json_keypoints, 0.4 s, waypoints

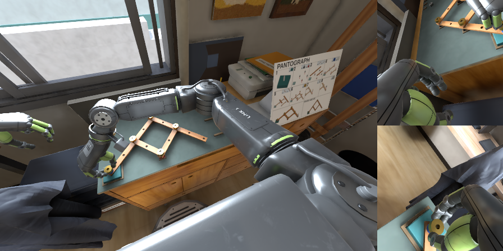R 345 183 58, 1 -1 -100, -40 91 -1, 18, tips 15 28 124, 24 61 125, 7 62 125, -10 40 60, -21 40 54. L 486 363 134, 0 0 -100, -34 94 0, 33, tips 15 -23 124, 23 -71 126, 6 -70 125, -10 -40 66, -21 -39 59. Base. Head -21 51. Camera 93 -25 501, 58 -23 -78, -36 -93 0
{"right": {"points": [344.2, 184.3, 178.1, 353.1, 165.9, 58.3, 337.7, 200.8, 57.9], "thumb": [15.4, 28.3, 124.0], "index": [24.2, 60.7, 125.2], "middle": [6.8, 62.0, 125.1], "ring": [-9.8, 39.9, 59.6], "little": [-21.2, 39.9, 53.9]}, "left": {"points": [485.5, 363.6, 253.8, 476.8, 387.9, 133.7, 494.7, 338.5, 133.9], "thumb": [14.7, -23.0, 124.4], "index": [23.5, -70.8, 125.6], "middle": [5.9, -70.4, 125.1], "ring": [-9.6, -40.0, 65.7], "little": [-21.3, -39.0, 59.4]}, "base": [0.0, 0.0, 0.000], "head": [-0.372, 0.890]}

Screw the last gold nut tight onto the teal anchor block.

{"right": {"points": [345.3, 183.9, 178.1, 344.5, 171.7, 58.1, 347.2, 195.1, 58.0], "thumb": [16.2, 42.2, 120.6], "index": [22.9, 55.0, 123.0], "middle": [6.0, 53.3, 121.6], "ring": [-9.8, 41.6, 56.2], "little": [-21.2, 41.0, 51.9]}, "left": {"points": [485.7, 363.6, 253.5, 476.9, 388.0, 133.5, 494.8, 338.7, 133.6], "thumb": [14.6, -23.1, 124.4], "index": [23.4, -70.6, 125.5], "middle": [5.8, -71.0, 125.1], "ring": [-9.6, -39.9, 65.7], "little": [-20.8, -39.3, 58.8]}, "base": [0.1, 0.0, 0.000], "head": [-0.370, 0.891]}
